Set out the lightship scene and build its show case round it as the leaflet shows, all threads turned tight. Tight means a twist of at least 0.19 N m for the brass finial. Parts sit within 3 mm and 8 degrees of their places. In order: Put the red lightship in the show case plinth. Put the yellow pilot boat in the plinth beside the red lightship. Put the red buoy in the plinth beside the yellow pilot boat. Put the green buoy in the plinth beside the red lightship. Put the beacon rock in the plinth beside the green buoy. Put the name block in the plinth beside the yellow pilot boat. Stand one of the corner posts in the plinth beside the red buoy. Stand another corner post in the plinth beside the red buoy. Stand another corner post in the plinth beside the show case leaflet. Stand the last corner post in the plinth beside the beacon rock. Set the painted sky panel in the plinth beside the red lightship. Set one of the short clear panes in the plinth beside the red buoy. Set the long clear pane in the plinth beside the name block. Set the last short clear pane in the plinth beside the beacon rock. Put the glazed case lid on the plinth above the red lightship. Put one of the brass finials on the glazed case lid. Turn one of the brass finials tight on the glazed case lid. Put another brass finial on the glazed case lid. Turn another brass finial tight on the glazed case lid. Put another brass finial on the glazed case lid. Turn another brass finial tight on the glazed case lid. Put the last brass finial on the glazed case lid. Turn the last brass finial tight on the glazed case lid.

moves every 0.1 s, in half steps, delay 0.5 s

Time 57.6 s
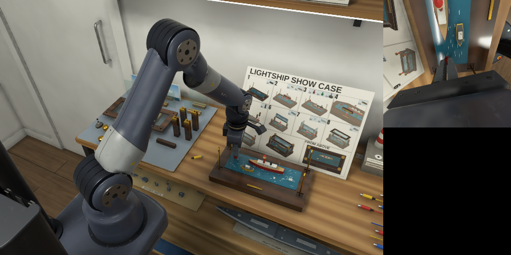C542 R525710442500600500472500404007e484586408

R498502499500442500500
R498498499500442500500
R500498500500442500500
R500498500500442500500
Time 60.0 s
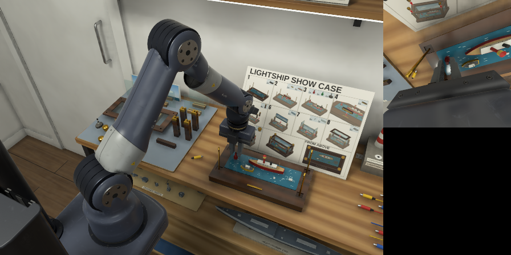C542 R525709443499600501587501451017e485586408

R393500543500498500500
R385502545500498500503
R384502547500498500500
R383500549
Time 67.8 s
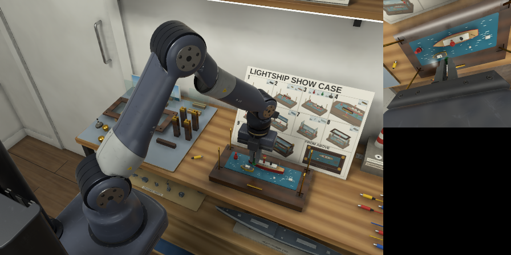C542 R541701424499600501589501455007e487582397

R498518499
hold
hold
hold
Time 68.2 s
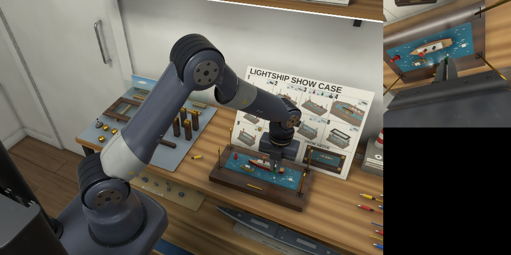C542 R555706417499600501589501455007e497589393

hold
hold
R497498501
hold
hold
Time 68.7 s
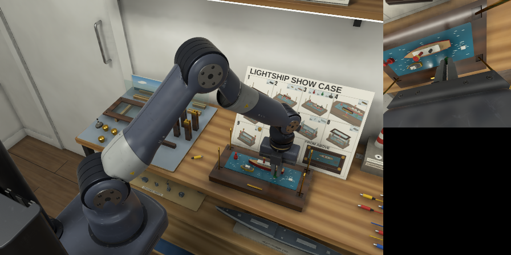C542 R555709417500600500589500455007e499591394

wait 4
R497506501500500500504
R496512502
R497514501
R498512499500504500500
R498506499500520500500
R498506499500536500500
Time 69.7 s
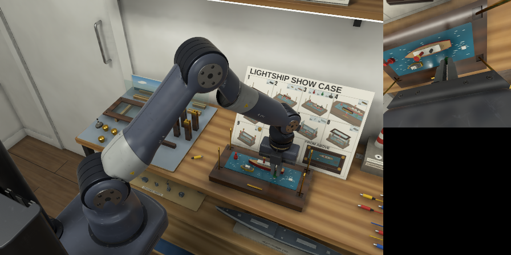C542 R555709417500600501589500455007e499591394

R498506499500548500500
R498506499499556502500
R498504499499558502500
R498504499500558500500
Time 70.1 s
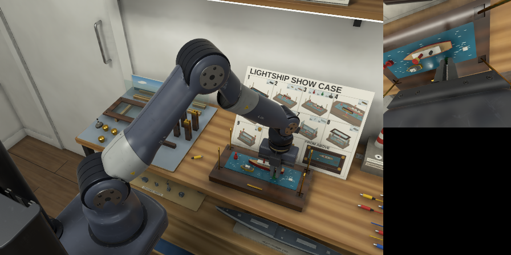C542 R555711417500600501588500452007e500592395

R498504499500558500500
R498502499500558500500
R498500499500558500500
R498498499500558500500
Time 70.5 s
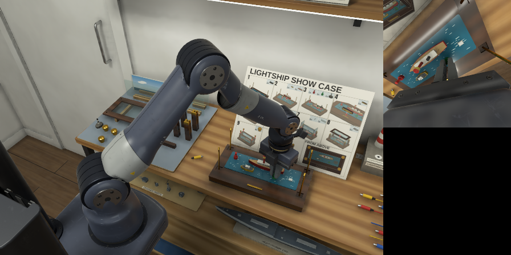C542 R555711418500600500564500423007e500592395

R498498499500558500500
R500498500500558500500
R500500500500558500500
R498500499500556500500
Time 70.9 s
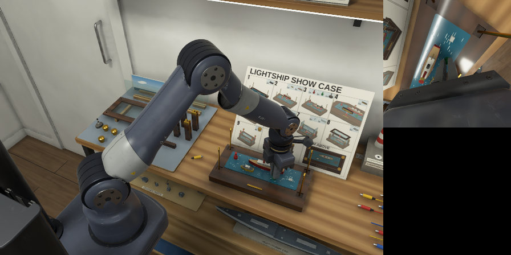C542 R555712418499600500531500405007e500593395

R498500499500550500500
R498500499500538500500
R498502499500510500500
R498504499500484500500
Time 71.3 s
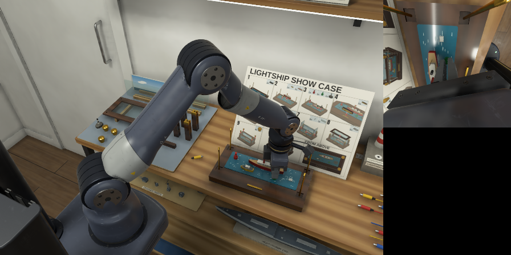C542 R555712418499600500481500402007e500593395

R498504499500482500500
hold
hold
R498502499500498500510
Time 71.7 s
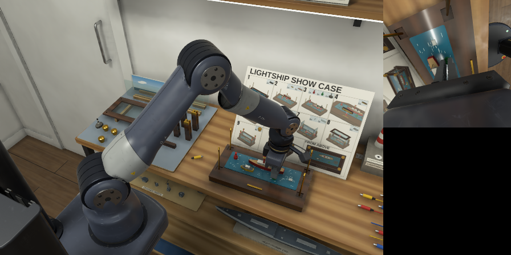C542 R555712418499600500451500413007e500593395

hold
hold
hold
R500496500
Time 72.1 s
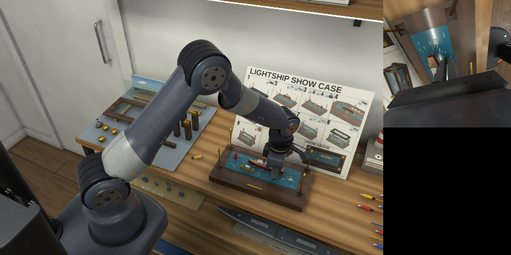C542 R555712418499600500459500409007e500593395

R498482499
R498464499
R498438499
R497414501
R491398504
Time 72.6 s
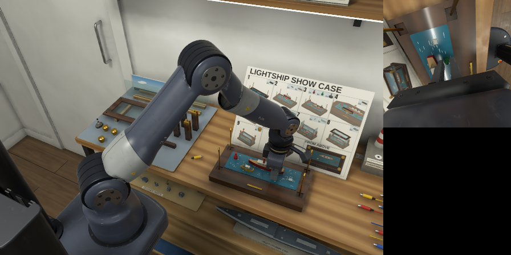C542 R554713418499600500459500409017e501593395

R479398509500500500503
R449422524500496500500
R420454540500492500500
R402486550500492500500
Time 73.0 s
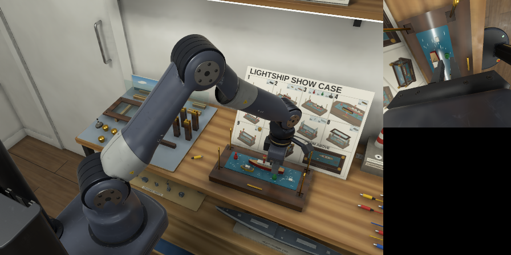C542 R554702418499600500460500409017e497589394

R396508554500492500503
R395516555499492502500
R393516554499490502503
R392518556502490501500
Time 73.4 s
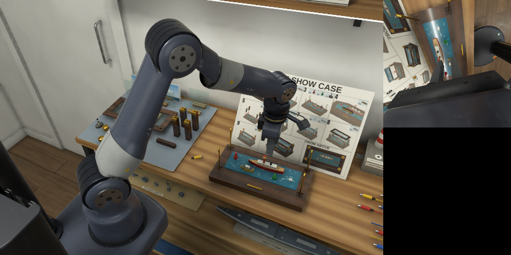C542 R549685420499600500461500408020e485579391

R393518554502492501500
R393516554502492501500
R391516555502490501504
R393516554502490501500
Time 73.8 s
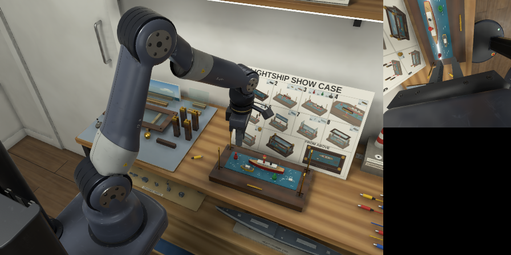C542 R524685433500600499467499405026e473573394

R392518556502492501500
R394518557500492500500
R395516555502490501504
R392516556501490503500
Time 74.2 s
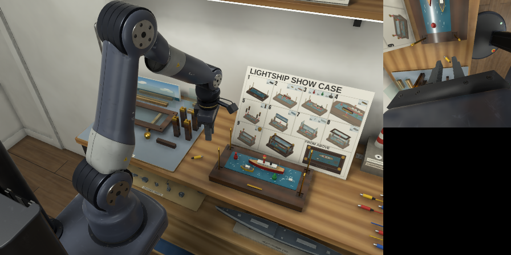C542 R500689445500600500474500403029e463571399

R393518554501492503503
R394518557502492501500
R394516557502490501500
R394516557502490501500
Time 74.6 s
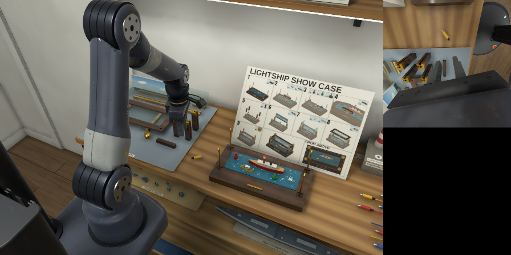C542 R476693457500600499481500402033e454571405

R392518556501490503504
R392518556501492503500
R392518556502492501500
R394516557502490501500
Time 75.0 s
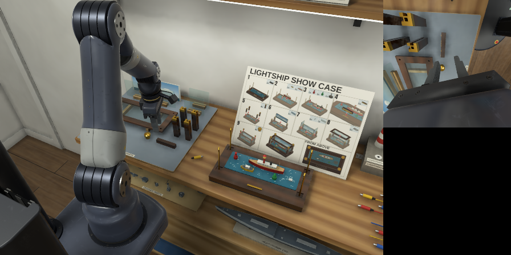C542 R452697469500600500488500401037e445573414

R395516555499490502505
R395518555499492502500
R396516554502492501500
R405514550502492501500
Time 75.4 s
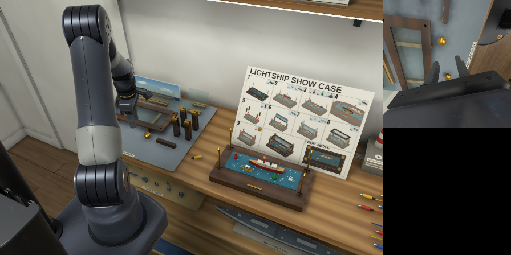C542 R432700479500600499494499400041e434579423

R419512541502492501500
R441510531
R464504519502498501503
R483500509
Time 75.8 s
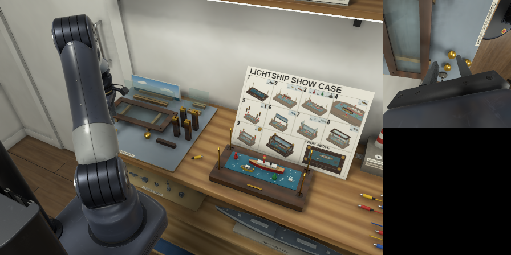C542 R405705493500600499501499400046e422588432

hold
hold
hold
hold
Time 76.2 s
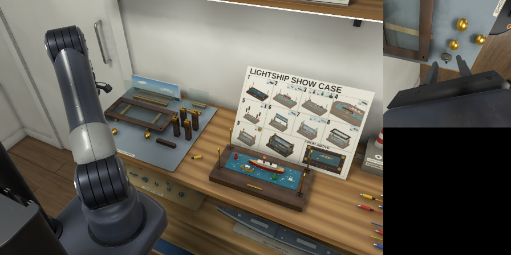C542 R389708501500600499506499400046e412597438

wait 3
R502498497
hold
R502498497
hold
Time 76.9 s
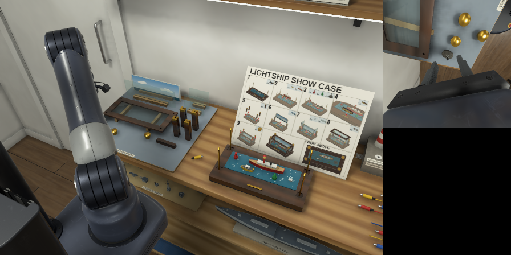C542 R387708502500600500506500400049e411598438

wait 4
R501510498499500502500
R501520498499502502500
R501528498
R502532497
R502534497
R501532498
R501526498
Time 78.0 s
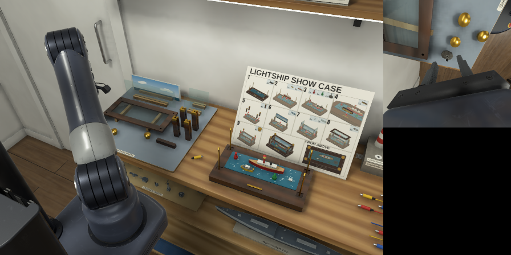C542 R387709502499600499506499400049e411599438

R499518497
R499508497
R501502498
hold
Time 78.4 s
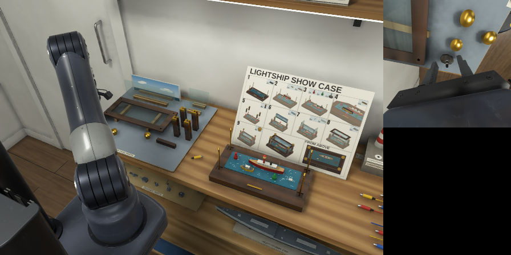C542 R387717501499600499506499400049e410602441

R501498498501500503460
R501498498501500503460
R501498498500500500460
R501498498500500500466
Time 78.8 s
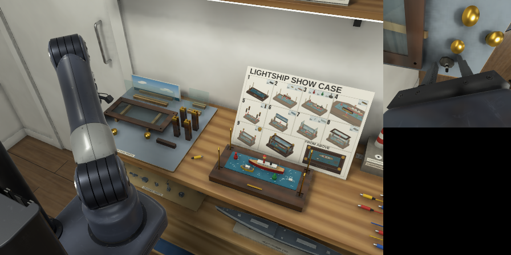C542 R387720502499600499506499400049e410605442

hold
hold
hold
hold
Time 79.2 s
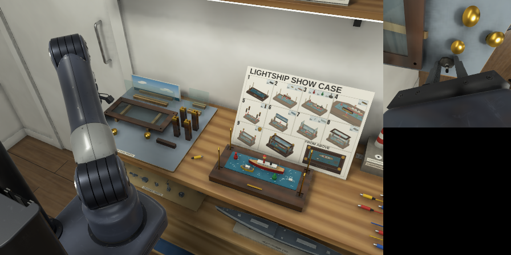C542 R387720502498600499506499400032e410605443

R501482498
R502462497
R508440493501502498500
R518430489500504500500
R540440479500510500500
R564460468498514499500
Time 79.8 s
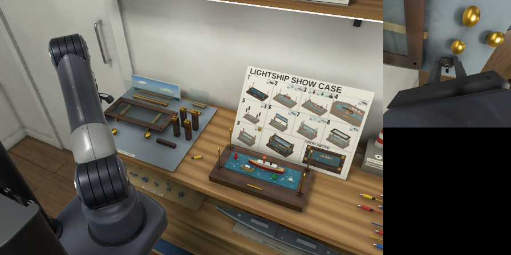C542 R387720502498600499506499400032e410605443

R584474458498520499500
R598482450500524500500
R607484446500524500500
R609482445498524499500
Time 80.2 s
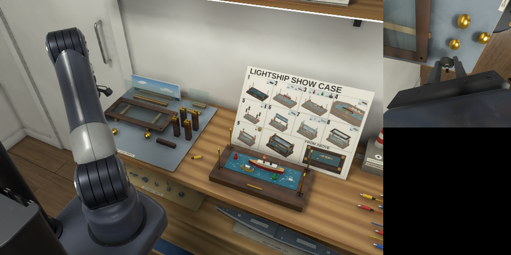C542 R389709501498600500504500400032e412598438

R609482445499524497500
R610484443499526497500
R610484443498526499500
R609482445498524499500
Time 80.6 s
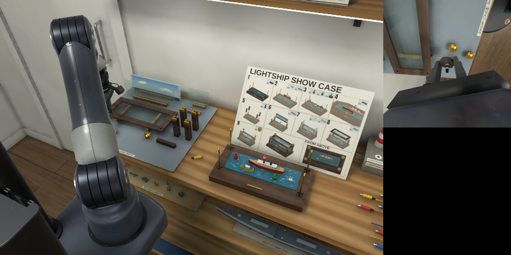C542 R407702492498600500489500401032e422587431

R609482445501524498500
R609484445501526498500
R609484445498526499500
R609484445498524499500
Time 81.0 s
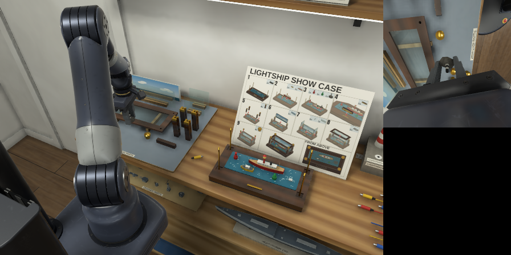C542 R428699482499600500473500404032e434579423

R609484445499524497500
R612484444499524497500
R612482444498526499500
R611484446498526499500
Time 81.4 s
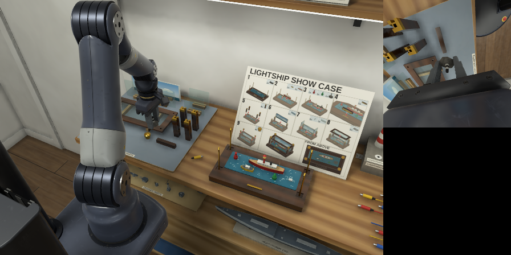C542 R455696469499600500453500412032e445573414

R611484446499524497500
R611484446499526497500
R609484445498526499500
R611484446498526499500
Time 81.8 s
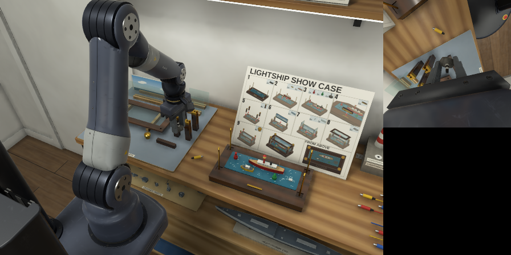C542 R476693459499600500439499421032e454571406

R610484448501524498500
R611484446501524498500
R609484445498526499500
R609482445498526499500
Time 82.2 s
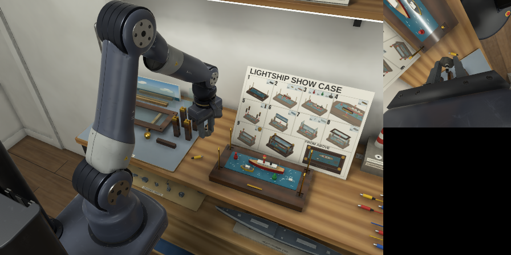C542 R503689446499600500423499436032e463571400

R608484447499524497500
R608486447499524497500
R602494450500524500500
R591506453500522500500
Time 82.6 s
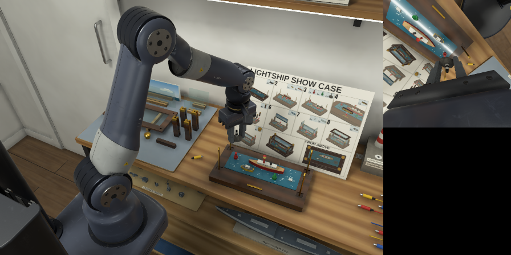C542 R527685434499600501412500452032e474574396

R568536465499516497500
R541564480499510497500
R519578490
R505578496
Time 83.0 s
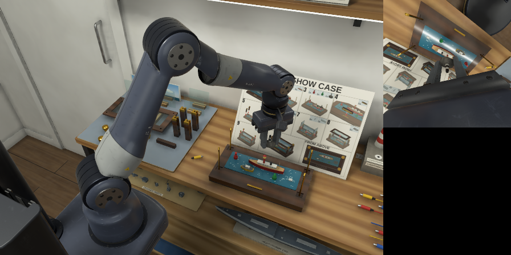C542 R551682423500600500405500470032e486580392

R498576499
R497572501
R497558501
R497540501
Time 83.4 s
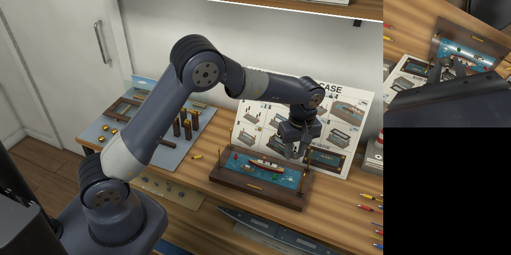C542 R567689415499600500402499482032e498589391

R498518499
R498504499
hold
hold
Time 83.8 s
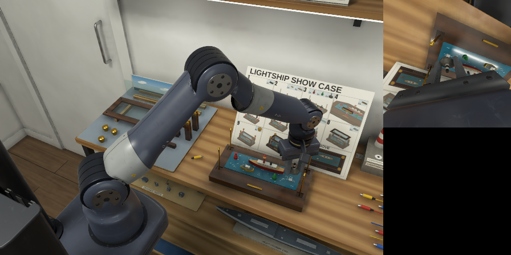C542 R568707415500600500402500482032e504597393

hold
hold
R496498500
hold
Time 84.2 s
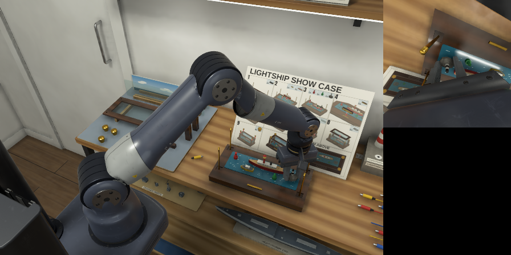C542 R568712415500600500402500482032e506600393

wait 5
R498506499503500502500
R498512499506500501500
R498508499
hold
hold
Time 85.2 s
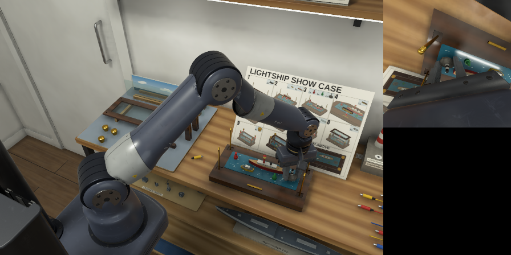C542 R568712415500600500402500482032e506599393

R497502501
R497506501
R497508501
R498508499
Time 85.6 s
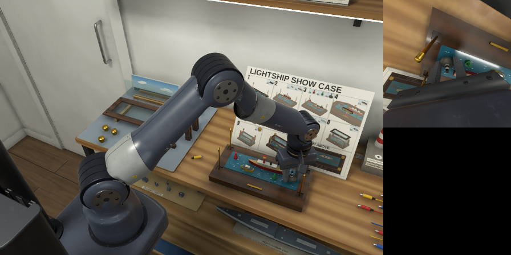C542 R567714415499600502402500482032e507600393

R498506499
hold
hold
R498504499500500500510
hold
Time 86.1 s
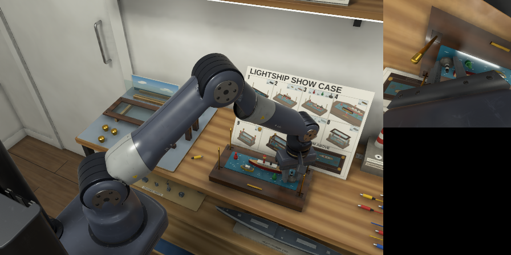C542 R567715415500600502402500482032e507601393

hold
hold
R498492499
R498476499
R497450501
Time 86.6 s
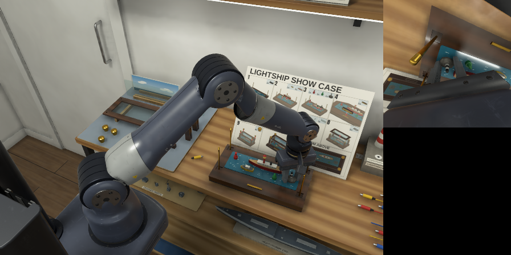C542 R567715415499600502402500482032e508601393

R495424502
R480412507498496499500
R457418519498490496500
R433440533495484493497
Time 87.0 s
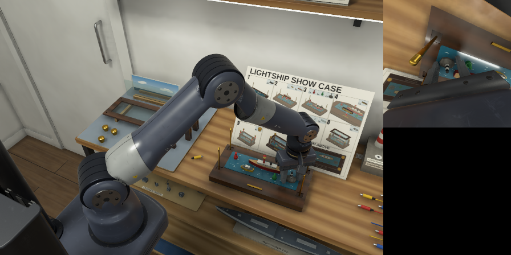C542 R567715415499600502402500482042e507601393

R414466543493480492500
R402484550493478492500
R396490554492476491500
R393490554492476491500
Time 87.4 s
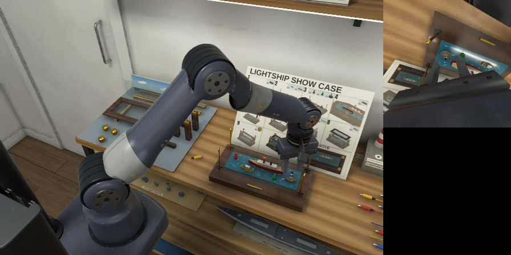C542 R566701416500600502402500481042e501592392

R392490553491476492500
R392490553491476492497
R393490554491476492500
R393490554491476492500
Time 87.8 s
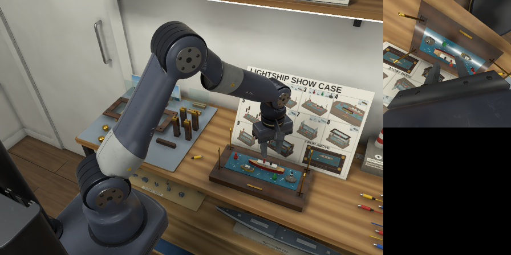C542 R548692425506600498406505467039e486581395

R394490553488476493500
R393490554488476493497
R392490556488476493500
R393492554487476495500
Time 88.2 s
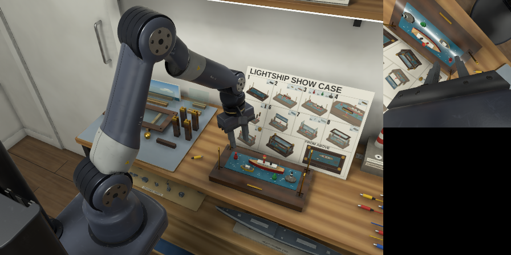C542 R524690437515599493414509450036e470574400

R393492554487476495500
R396490554487478495497
R397490552486478497500
R403504549486480497500
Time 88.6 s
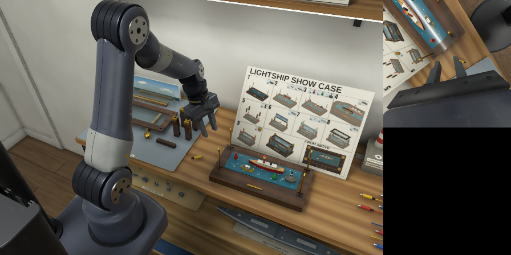C542 R500688448523596487426509434033e457571404

R416526542489484496500
R438550532492488498500
R470568517496492500500
R490578506
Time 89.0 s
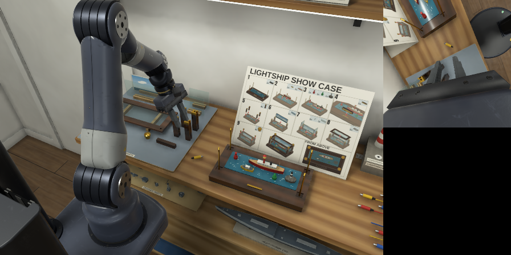C542 R477686460531593482439505421030e446572411

R498578499
R499570497
R501550498
R501528498
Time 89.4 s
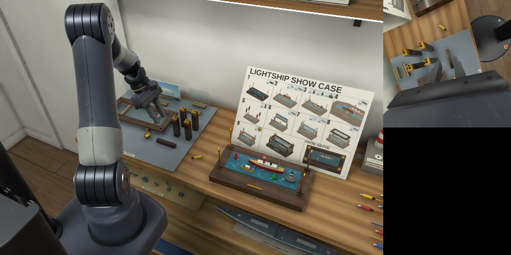C542 R458691469537590478450500413030e437578422

R501512498
R501502498
hold
hold
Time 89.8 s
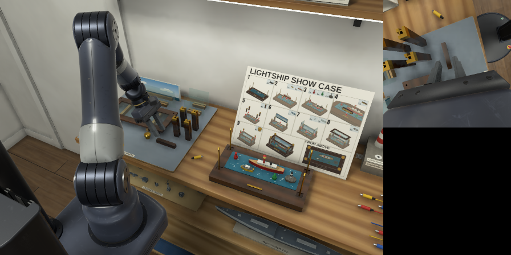C542 R457708470537590478451499413030e436587432

hold
hold
R504498498
hold
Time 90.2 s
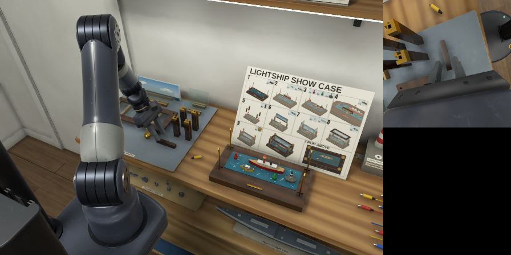C542 R457712470537590478451499413030e436589435

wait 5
R507508495
R514516492
R515522490
R512524491501500498500
R511522493
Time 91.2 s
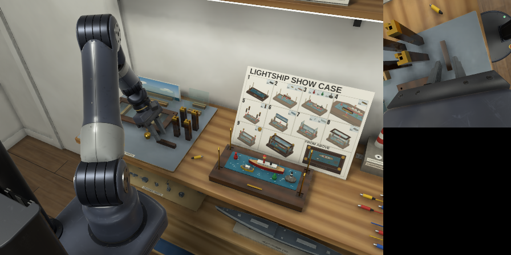C542 R457712470537590478451499413030e436589435

R508518493
R505510496
hold
hold
